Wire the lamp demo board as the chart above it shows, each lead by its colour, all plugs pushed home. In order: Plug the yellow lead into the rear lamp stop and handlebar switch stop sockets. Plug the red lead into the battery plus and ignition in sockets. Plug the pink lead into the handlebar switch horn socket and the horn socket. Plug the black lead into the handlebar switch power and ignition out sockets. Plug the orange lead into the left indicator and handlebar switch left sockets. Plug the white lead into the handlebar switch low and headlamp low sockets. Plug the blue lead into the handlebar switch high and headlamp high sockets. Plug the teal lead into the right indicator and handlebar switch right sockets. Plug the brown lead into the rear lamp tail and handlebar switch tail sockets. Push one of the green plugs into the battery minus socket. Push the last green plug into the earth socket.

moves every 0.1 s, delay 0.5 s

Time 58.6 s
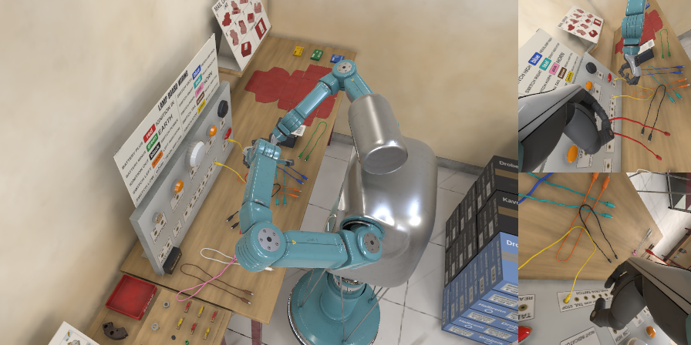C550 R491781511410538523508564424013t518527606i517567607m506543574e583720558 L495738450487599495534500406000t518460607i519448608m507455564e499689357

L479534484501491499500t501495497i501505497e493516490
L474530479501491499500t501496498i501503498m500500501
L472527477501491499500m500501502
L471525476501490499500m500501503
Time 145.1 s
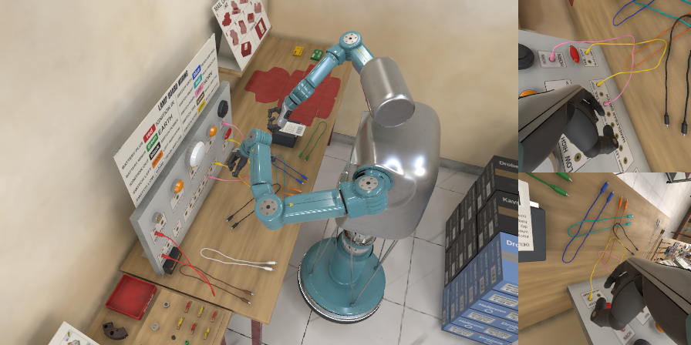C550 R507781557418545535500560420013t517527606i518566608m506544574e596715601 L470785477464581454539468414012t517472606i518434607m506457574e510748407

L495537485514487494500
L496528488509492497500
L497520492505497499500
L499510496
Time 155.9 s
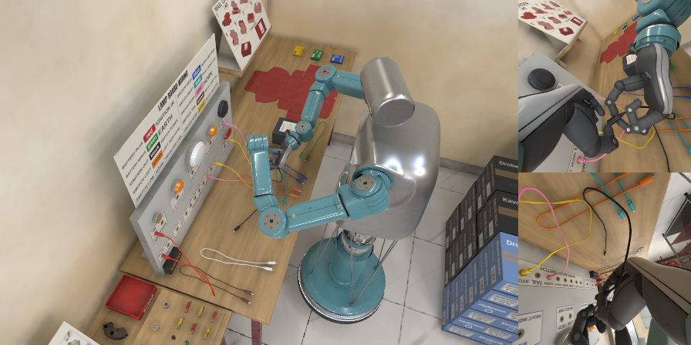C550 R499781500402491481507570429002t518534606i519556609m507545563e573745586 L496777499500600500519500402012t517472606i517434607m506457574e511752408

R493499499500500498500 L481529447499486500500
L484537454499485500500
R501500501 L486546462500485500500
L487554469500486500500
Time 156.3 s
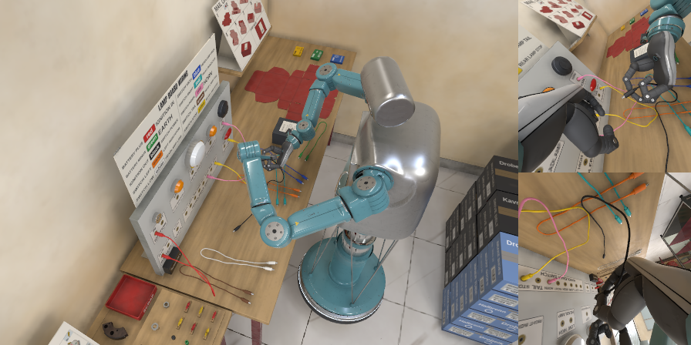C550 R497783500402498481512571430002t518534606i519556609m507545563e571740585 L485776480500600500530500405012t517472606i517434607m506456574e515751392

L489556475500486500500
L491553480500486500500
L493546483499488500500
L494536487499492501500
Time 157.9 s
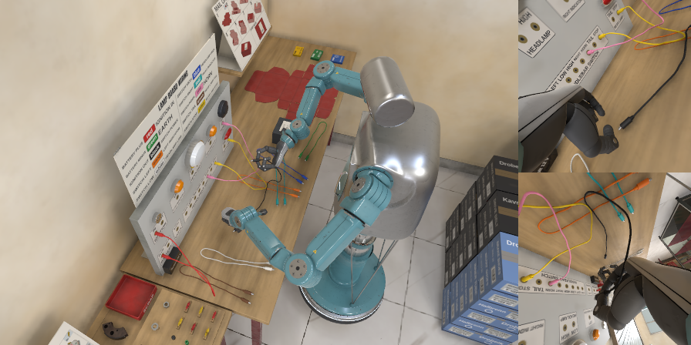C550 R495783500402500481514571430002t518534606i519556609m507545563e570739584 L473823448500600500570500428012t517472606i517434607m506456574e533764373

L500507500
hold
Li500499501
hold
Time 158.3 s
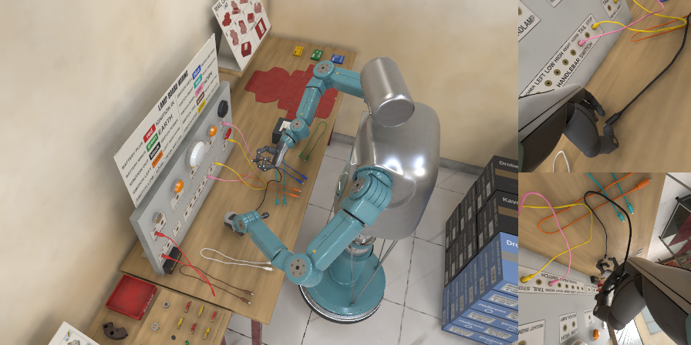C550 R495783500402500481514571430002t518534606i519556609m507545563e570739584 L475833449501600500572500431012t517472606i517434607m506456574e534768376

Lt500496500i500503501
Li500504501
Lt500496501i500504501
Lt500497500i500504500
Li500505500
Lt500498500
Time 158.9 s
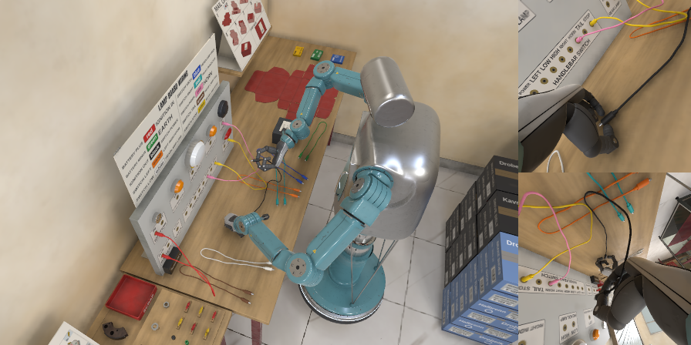C550 R495783500402500481514571430002t518534606i519556609m507545563e570739584 L475834449500600500572500431011t517471606i518435607m506456574e534769376

Lt500498500i500504501
Li500504500
Lt501498498i501503498
Lt501492495i501508495m500500497
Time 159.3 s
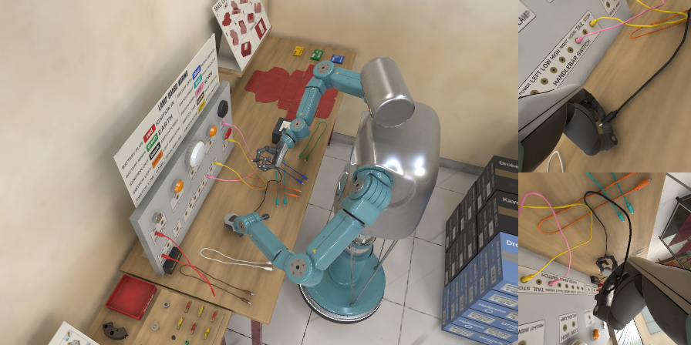C550 R495783500402500481514571430002t518534606i519556609m507545563e570739584 L475834449500600500572500431004t517467606i518440607m506456574e534769376

Lt502487492i503512492
Lt501487493m500500497
L500499499t501486494i502513494m500500497
L500491499m500500497
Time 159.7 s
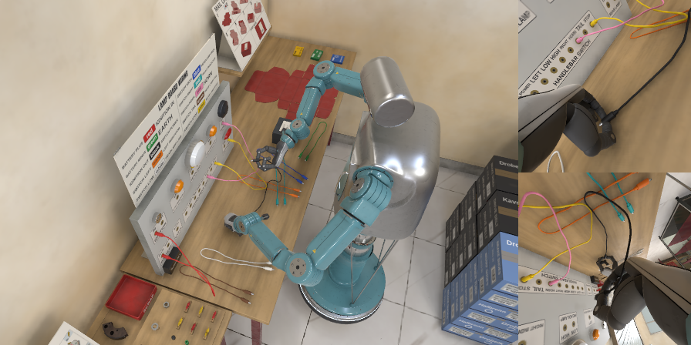C550 R495783500402500481514571430002t518534606i519556609m507545563e570739584 L475834449500600500572500431002t518466606i518442607m506456574e534769376

L500481500i502513493m500500497
L500470501m500500497
R500499503500501499500 L500461500500501500500
R502496513499505496500 L500452500500504500500t504487493m500500497
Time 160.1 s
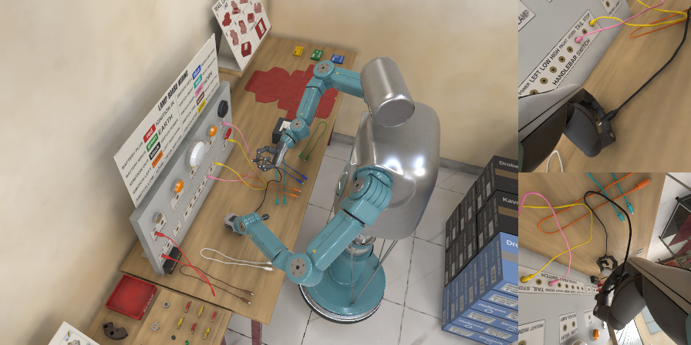C550 R495783500402500481514571430002t518534606i519556609m507545563e570739584 L475834449500600500572500431000t518464605i519443606m506456570e534768376

R504492524497509493500 L499445500500506500500
R505489534495513490500 L500442501500507499500
R505487541494516487500 L502442505500508499500m500499498
R506485547493517485500i503484487 L505446513500509500500
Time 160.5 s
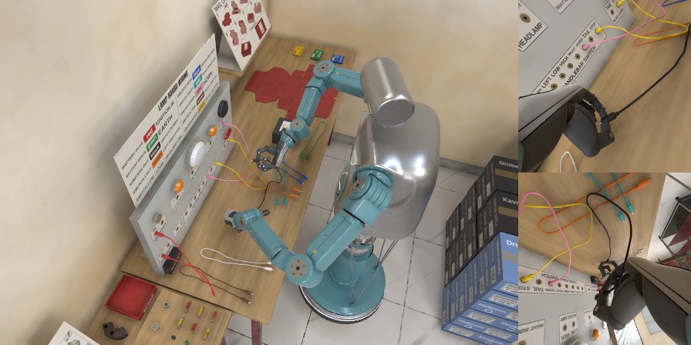C550 R495783501402500481514571430002t518534606i519556609m507545563e570739584 L475823449500600500572500431000t516464605i519444607m506456566e533764373

R506485549493516485500t502516491i503482488e523462516 L508452525500509500500
R506485547493516485500t503518489i504480486 L513466540500509499500
R505486543493515486500t502519488i504479485 L517478550500509499500
R504489536494512488500t502520488 L519485554500509500500
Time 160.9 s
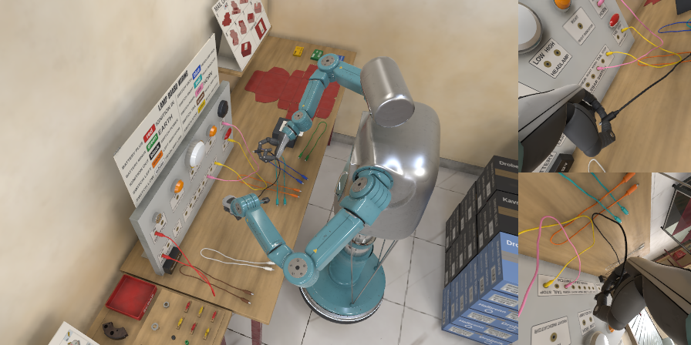C550 R497779515401514499510564424002t517534606i519556609m507545563e576731591 L475798450500600500565500424000t518464605i519444607m507456564e529755370

R503492526496508492500 L519487555500508500500e480500543
R501496514498504496500t502518489i504481486m500501499 L519488554500508500500
Rt501515492i503483489 L517488551500509500500
L515490545500508500500
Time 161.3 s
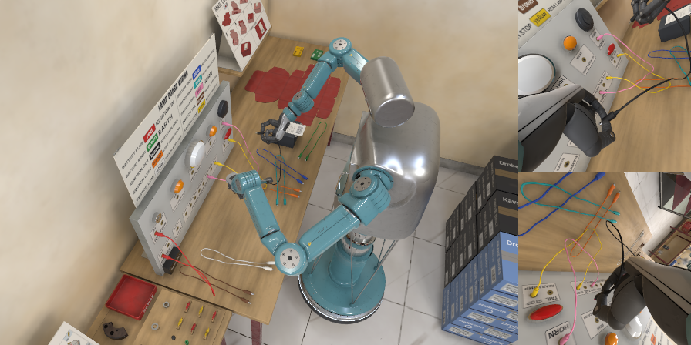C550 R500773536408536518504554416001t518534607i519555609m507545563e586716597 L480783465500600500554500416000t518464605i519444607m507455563e521753381

L513492537500507500500
L510494527501505500500
L507495518501503500500
L503497509
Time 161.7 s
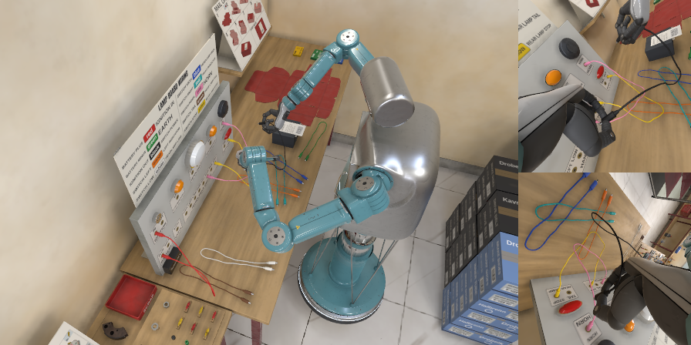C550 R501772543413543523502550414002t518534607i519555610m507545562e590711597 L488777489500600500542499409000t518464605i519444607m507455563e513753400

L501499503
hold
hold
hold
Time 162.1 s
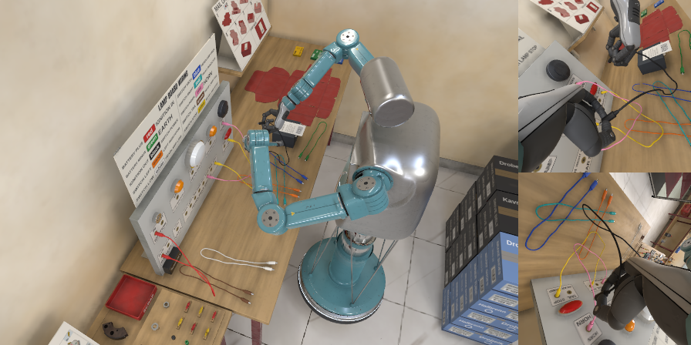C550 R501772543413543524502550414002t518534607i519555610m507546562e589711597 L493774501500600500535500406000t518464605i519444607m507455563e511751412

B500502500
B499508500
B499517500
R500499498 B498527500
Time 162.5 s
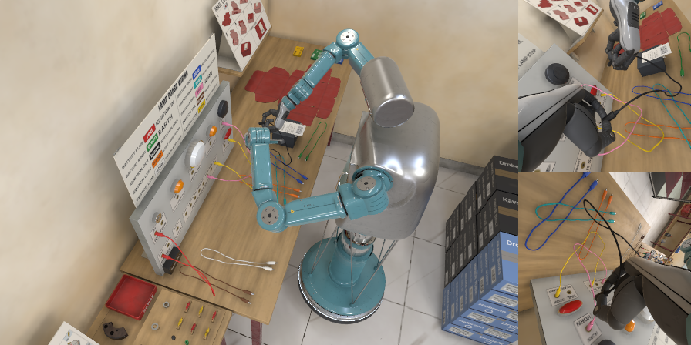C550 R501772543413543524502550414002t518534607i519555610m507546562e589711597 L493774502500600500535500406000t518464605i519444607m507455563e511751412

B497535500
B496543500
B496549500
B496555500
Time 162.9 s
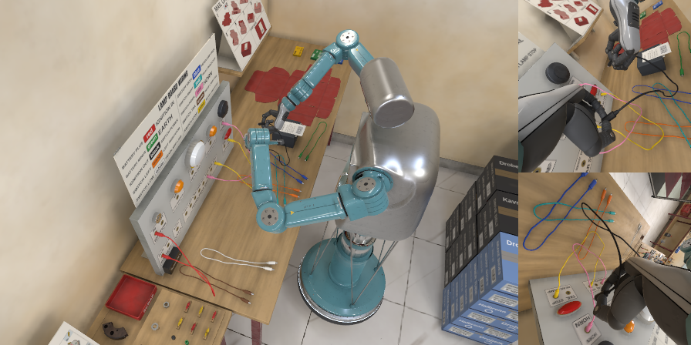C550 R500772540413543523502550414002t518534607i519555610m507546562e588711594 L492774499500600500535500406000t518464605i519444607m507455563e510751409

Lt502487493i502513491 B495559500
B495563500
B495565500
B495567500
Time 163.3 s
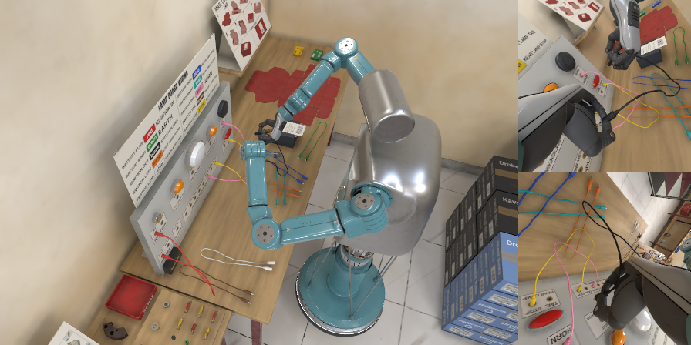C550 R496771522413543523502550414002t518534607i519555610m507546562e584711576 L488774480500600500535500406000t518464605i519444607m507455563e505751391

B495567500
B495565500
B495562500
B495559500
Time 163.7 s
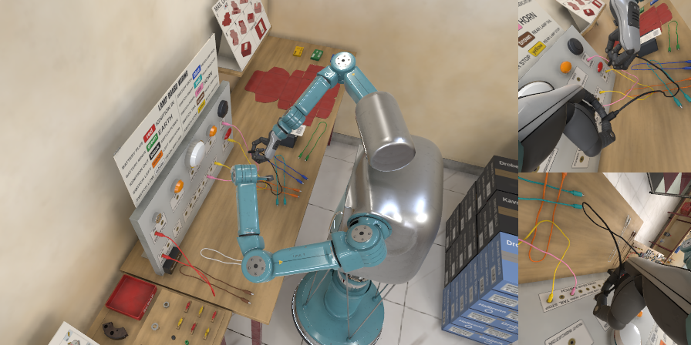C550 R489771494413543524502550414002t518534607i519555610m507546562e577711548 L481774453500600500535500406000t518464605i520444607m507455563e498751363

B495555500
B496549501
B497542501
B497534500
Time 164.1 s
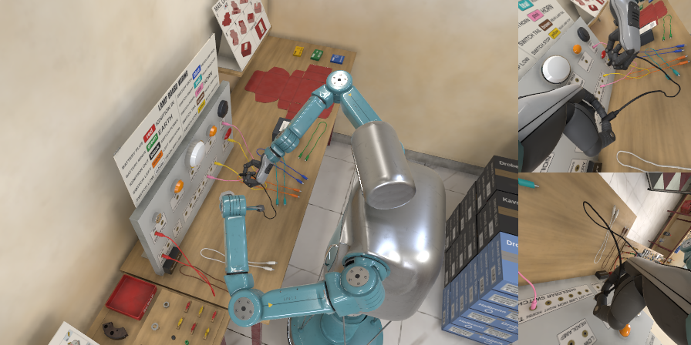C550 R482771465413543524502550414002t518534607i519555610m507546562e570711520 L473774424500600500535500406000t518464605i520444607m507455563e491751335

B498526499
B499517500
B499508500
hold
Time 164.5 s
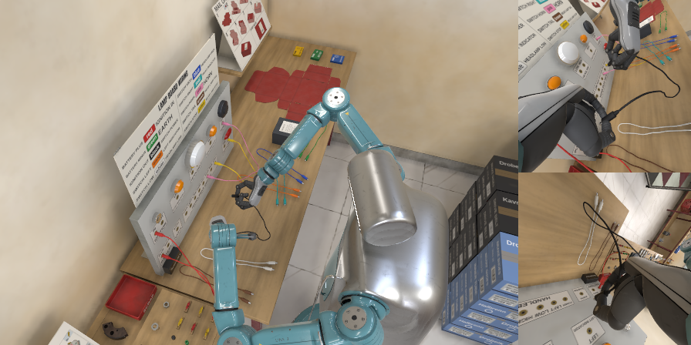C550 R476771443413543523502551414002t518534607i519555610m507546562e564711498 L468774402500600500535500406000t518464605i520444607m507455563e486751312

hold
hold
Lt503488494
hold
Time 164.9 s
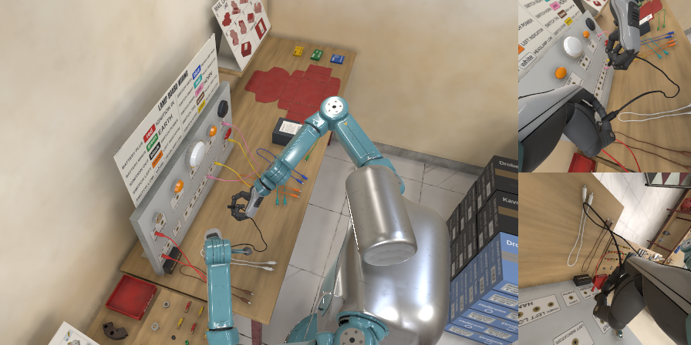C550 R474771435413543524502551414002t518534607i519555610m507546562e562711489 L466774394500600500535500406000t518464605i520444607m507455563e484751304

hold
hold
hold
hold
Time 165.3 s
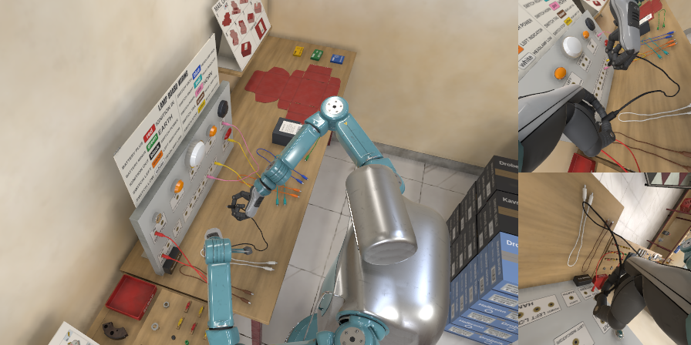C550 R474771435413543523502550414002t518534607i519555610m507546562e562711490 L466774394500600500535500406000t518464605i520444607m507455563e484751305

R493510503502500503500 L493507503
R485522506503501506500 L486514506
R478534509505501509500t502516491i504482488 L480519509500501500500
R473539511508500512500t502518489i504481486 L479520510
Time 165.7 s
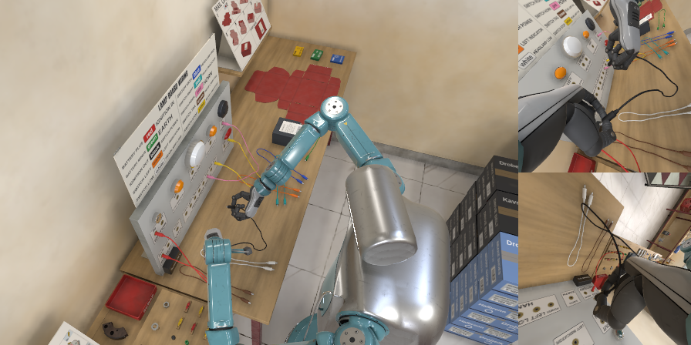C550 R474771435413543523502550414002t518534607i519555610m507546562e562711490 L466774394500600500535500406000t519464606i520444607m507455563e484751305

R471544512509500513500t503520488i505479484 L482517508
R469546512510500512500t502521487i505478483 L486512506
R467545514510500511500 L492507503
R465542514510499510500
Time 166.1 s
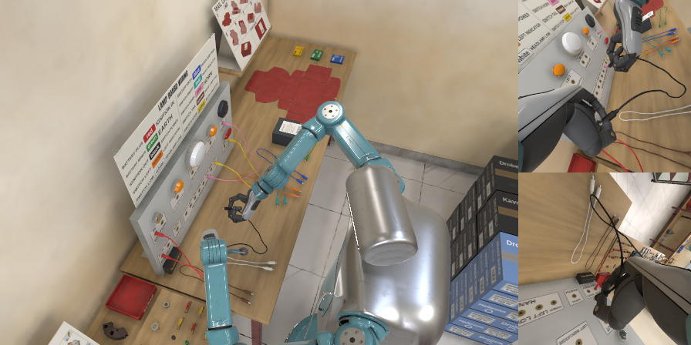C550 R468779438410535526497554416002t518534607i519555610m507546562e559720489 L461779396500600500535500406000t519464606i520444607m507455563e484753307

R464534514510499508500
R464523513508499506500
R469512511
R477505508
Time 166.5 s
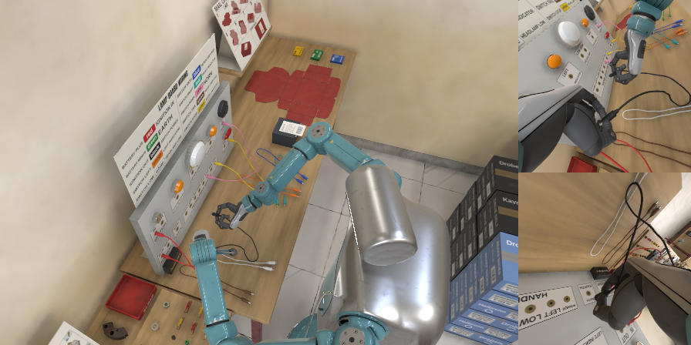C550 R454798443406515530487564424002t518534607i519555610m507546562e554741484 L455785399500600500534500406000t519464606i520444607m507455563e485754310

R488500505
R496499502
R499500501501500500500
R500500500
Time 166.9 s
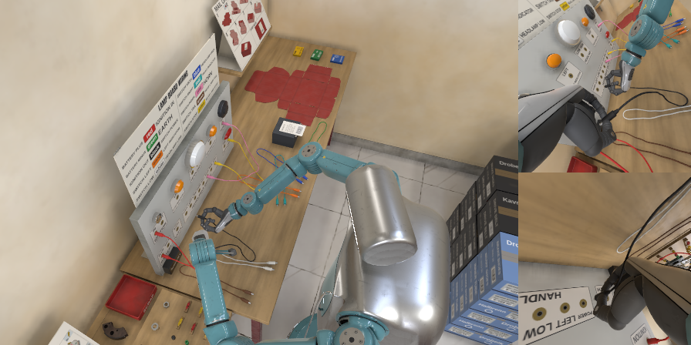C550 R440808449404504529482570431002t518534607i519555610m507546562e547753475 L455785399500600500534500406000t519464606i520444607m507455563e485754310

R499500500
R496500501500498501500
R493501502500497502500
R493501502500497501500
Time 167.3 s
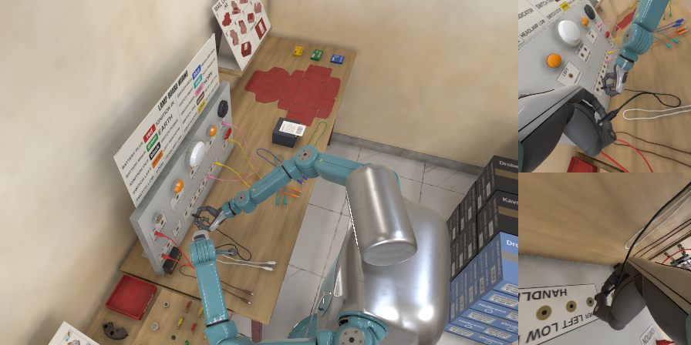C550 R436808450404504529482570431002t518534607i519555610m507546562e545753473 L455785399500600500534500406000t519464606i520444607m507455563e485754310

R495501501500498501500
R495500502
R496500502
R495499502
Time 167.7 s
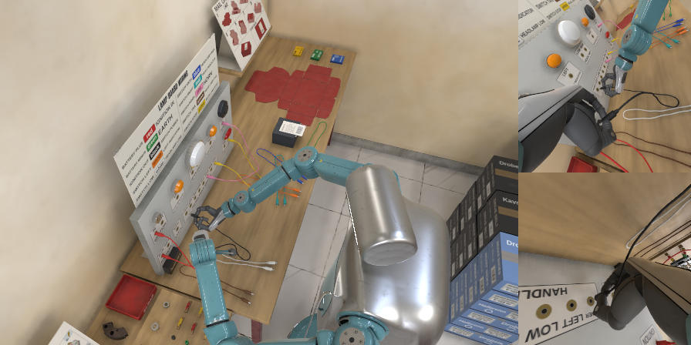C550 R435808450404502527482571431002t517534607i519555610m507546562e545754472 L455785399500600500534500406000t519464606i520444607m507455563e485754310

R496500502
R495500503
R494500503
R493500504
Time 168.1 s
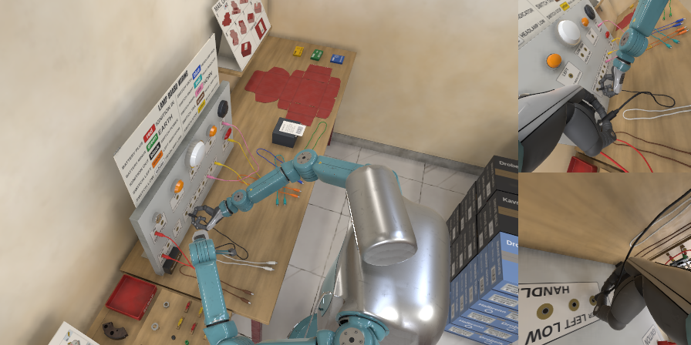C550 R432808451403501525483570431002t517534607i519555610m507546562e544755470 L455785399500600500534500406000t519464606i520444607m507455563e485754310

R493500504
R492500505
R490500505
R489500505
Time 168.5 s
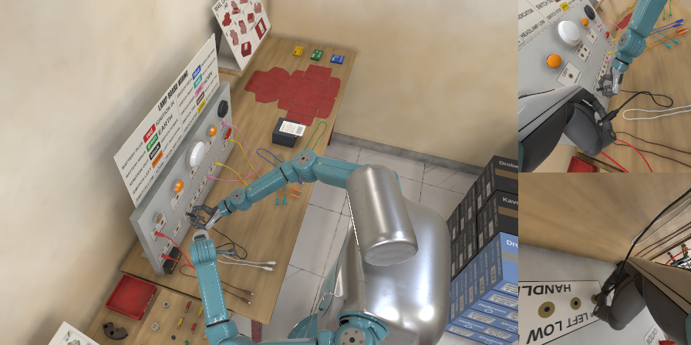C550 R431808451403501525483570431002t517534607i519555610m507546562e543755469 L455784399500600500534500406000t519464606i520444607m507455563e485754310

R491500504
hold
Li502514490
hold
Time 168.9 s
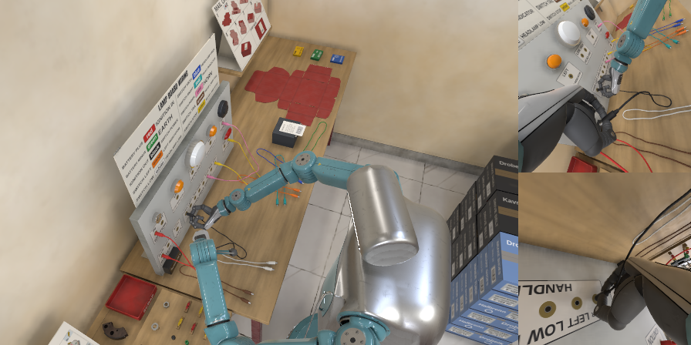C550 R430808452403501525483570431002t517534606i519555610m507546562e542755468 L455784399500600500534500406000t519464606i520444607m507455563e485754310

hold
hold
R495500503
R498500501
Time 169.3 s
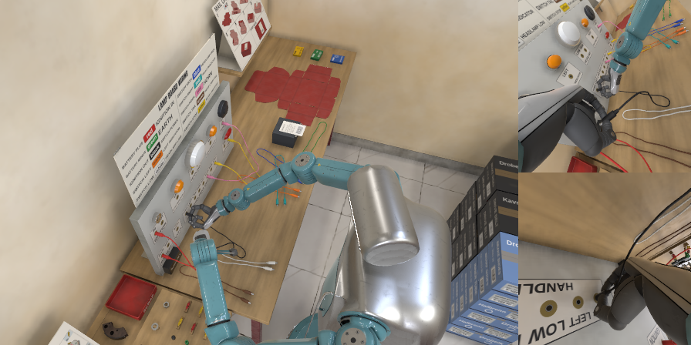C550 R430808452403502525483570431002t517534606i519555610m507546562e541755468 L455784399500600500534500406000t519464606i520444607m507455563e485754310

R499500500
R500500499
hold
hold
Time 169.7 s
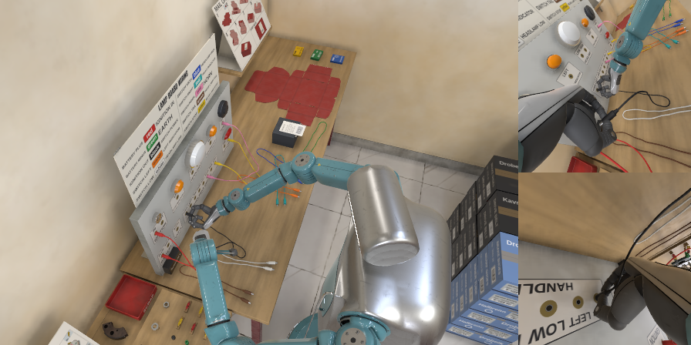C550 R430808452403502525483570431002t517534606i519555610m507546562e541755468 L455784399500600500534500406000t520464606i519444607m507455563e485754310

Rt502516491i503483488
R500500499t501506497i501493496
Rt500499500i500501500
Rt500498500
Rt500498500i500502500
Rt500497500i500502500
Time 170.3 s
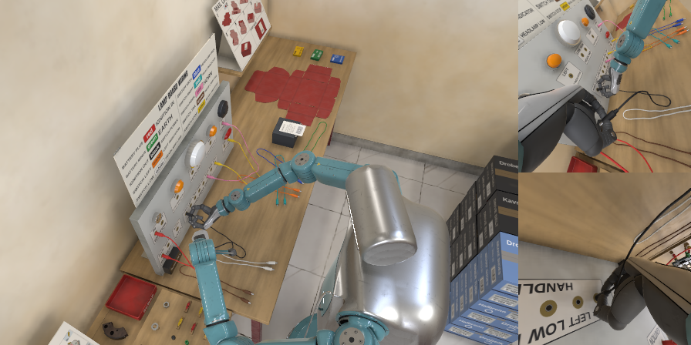C550 R430808452403501525483570431002t517534607i519555610m507546562e542755469 L455785399500600500534500406000t520464606i519444607m507455563e485754310

Rt500494501i499507499m500499502
Rt500491500i499511498m500498506
Rt500495499i499508498m500498507
Rt500500499m500499507
Rt500503499m500500506 Lt500487494
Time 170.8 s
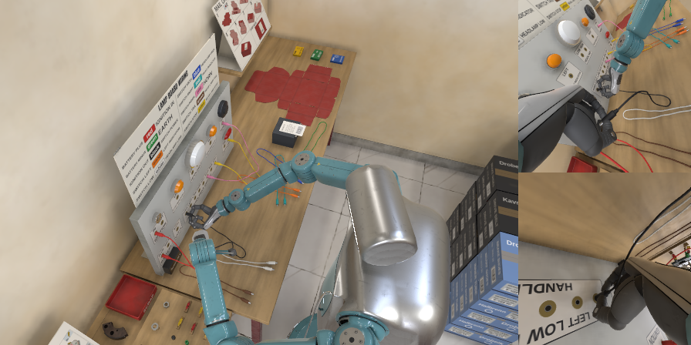C550 R430808452403501525483570431005t517531607i519557610m507546562e542755469 L455785399500600500534500406000t520464606i519444607m507455563e485754310

R501500500
R503499499m500500503
R510496492
R519490485
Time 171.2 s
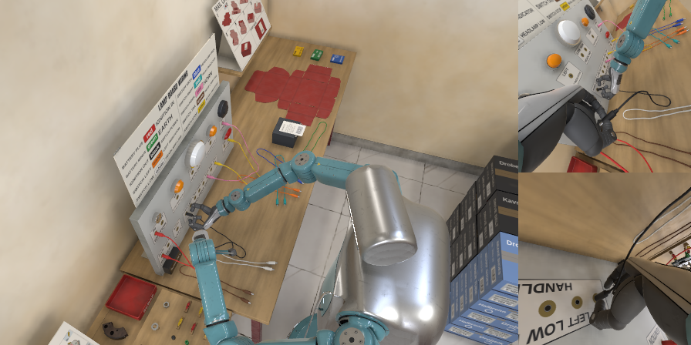C550 R430808452403501525483570431016t517525607i518567608m507543569e542755469 L455785399500600500534500406000t520464606i519444607m507455563e485754310

R530483480500499500500
R537476477
R540469477500497500500
R540463479501494500500
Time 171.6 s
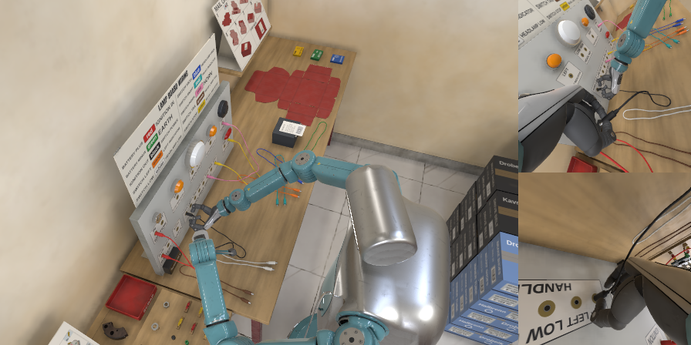C550 R432808450403502525483570431013t517527606i518567608m507543574e543754470 L455785399500600500534500406000t519464606i519444607m507455563e485754310

R537462475501491500500
R533465467500490501500 L501500498500501501500
R527472457500490501500e498480503 L504499487500503501500
R522480450500490500500e488486495 L508498474500505500500
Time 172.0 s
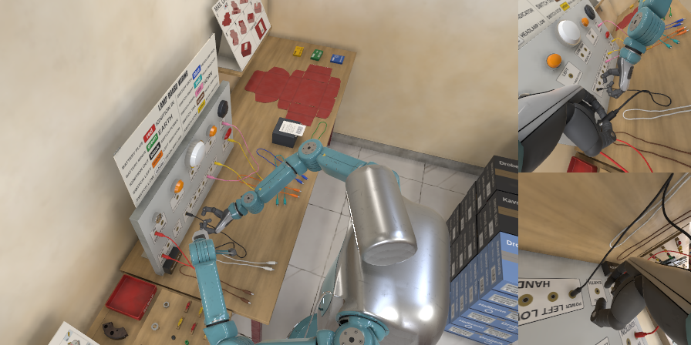C550 R447798441403502523485570431013t517527606i518567608m507543574e550747480 L455785399500600500534500406000t519464606i519444607m507455563e485754310

R518484445500489500500 L511496463500506500500
R516487444500489500500 L513496459500508500500
R516487444500490501500 L512497465500508499500
R515488445500490501500 L509498474500506499500
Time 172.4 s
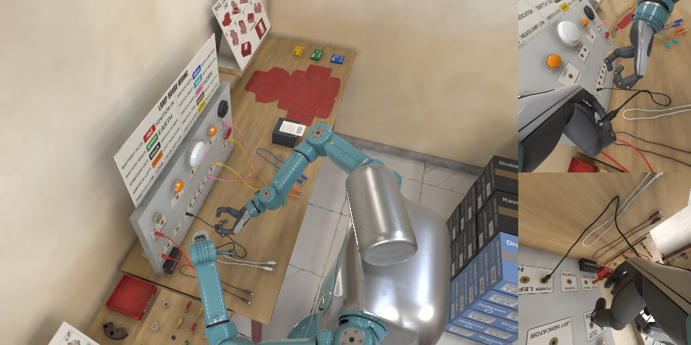C550 R462783427401501510494571430013t517527606i518567608m507543574e554736486 L456784397499600500532500405000t519464606i519444607m507455563e485754308

R514489449500490500500 L505499486
R512490456500490500500
R510492466500493500500
R507495476500495500500
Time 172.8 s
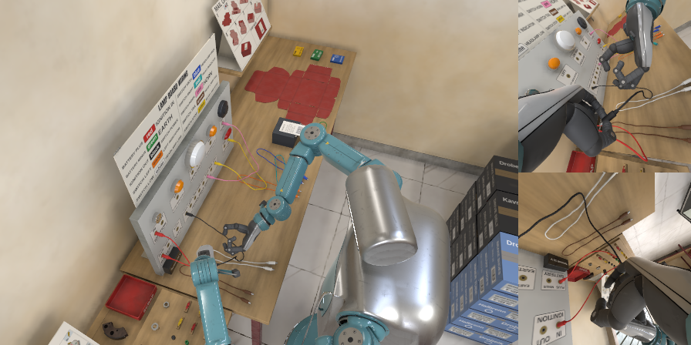C550 R469777402400501495504571430013t517527606i518567608m507543574e546734480 L461783381499600501522501403000t519464606i519444607m507455563e487755292

R504497487
R501499496
hold
hold
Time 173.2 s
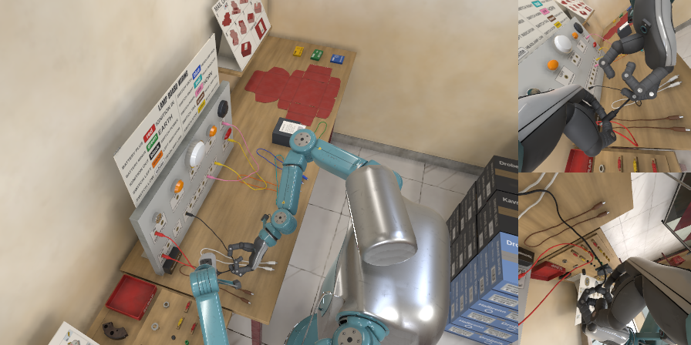C550 R475773382402500482513571431013t517527606i518567608m507543574e537733472 L462783378499600501520501402000t519464606i519444607m507455563e488755289

R491508499499500501500
R483515498499501503500
R479517497499501503500
R479515496499501503500 L500500500500501500500
R482510496
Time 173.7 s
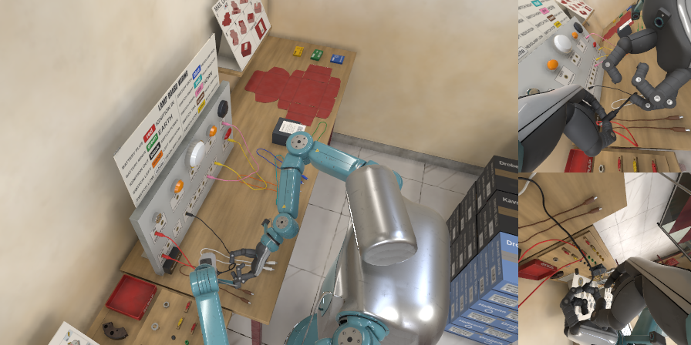C550 R476772379402501479515571431013t517527606i518567608m507543574e535732470 L462783378500600500520500402000t519464606i519444607m507455563e488755289

R486505497
R492501499
hold
hold
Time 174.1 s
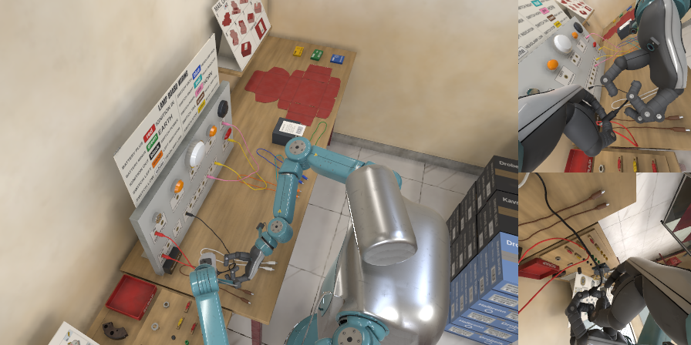C550 R468778378402497480512571430013t517527606i518567608m507543574e534740467 L462783378500600500520500402000t519464606i519444607m507455563e488755289

hold
Rt501504501i501495500
hold
Ri500495500
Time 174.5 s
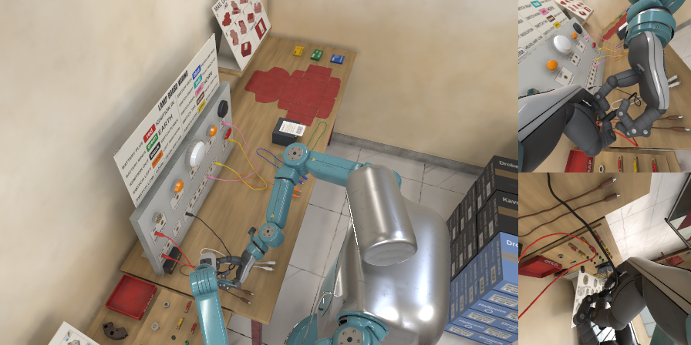C550 R463780377402496481511570430013t517527606i518567608m507543574e533741465 L462783378500600500519500402000t519464606i519444607m507455563e488755289

Rt500503500i500495500
Ri500495500
Rt500502500i501495500
Rt500503500i501495500
Rt500499499i500499499
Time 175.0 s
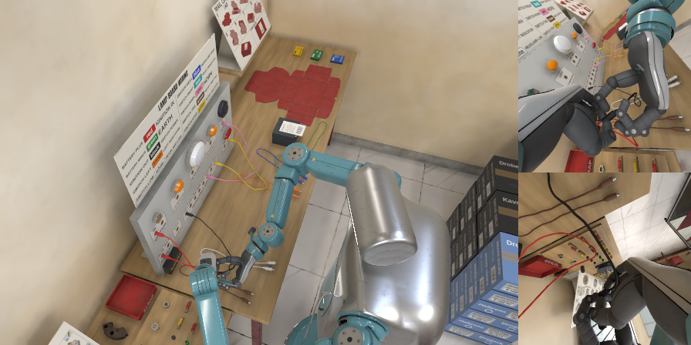C550 R464780377402496481511571430008t518530607i518563608m507543574e533741465 L462783378500600500519500402000t519464606i519444607m507455563e488755289

Rt501506496i501493496m500500499
Rt502513492i503487491m500500497
Rt502519489i504483488
Rt502517490m500500497
